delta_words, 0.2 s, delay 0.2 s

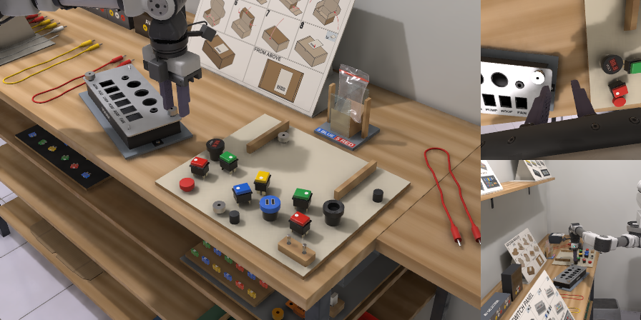R -151 643 1042, -1 100 0, 76 1 -65, 33. Base. Camera 736, -2 60 80, 100 4 0

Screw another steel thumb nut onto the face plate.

R right 30 down 1 near 78 ccw 47 B500500500
